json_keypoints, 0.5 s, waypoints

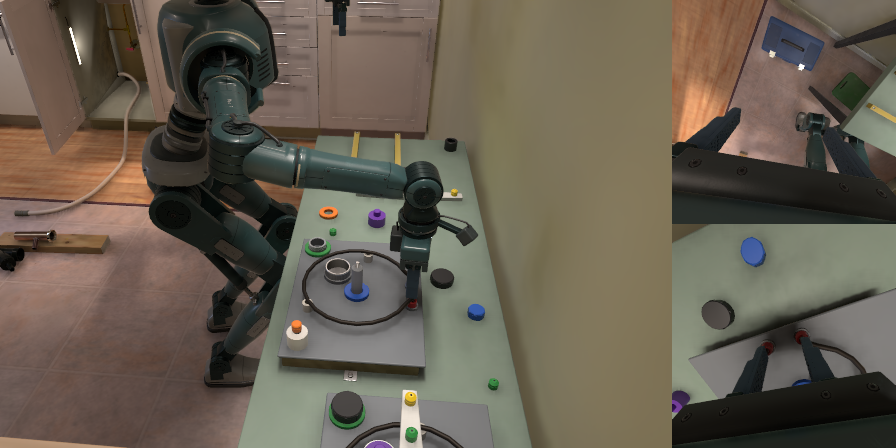R 361 -604 76, 2 0 -100, -35 -94 0, 45. L 386 403 249, 0 0 -100, 0 -100 0, 110. Base. Camera 109 -1303 741, 12 80 -59, 99 -15 0
{"right": {"points": [358.9, -603.9, 196.1, 372.4, -573.9, 76.2, 349.5, -635.1, 76.1]}, "left": {"points": [385.4, 403.4, 368.5, 385.6, 338.2, 248.6, 385.5, 468.2, 248.4]}, "base": [0.0, 0.0, 0.000]}

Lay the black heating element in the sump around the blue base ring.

{"right": {"points": [359.8, -605.0, 201.7, 372.0, -574.6, 81.6, 348.9, -636.2, 81.7]}, "left": {"points": [386.7, 401.5, 369.4, 386.8, 336.6, 249.4, 386.6, 466.6, 249.5]}, "base": [0.1, 0.2, 0.000]}
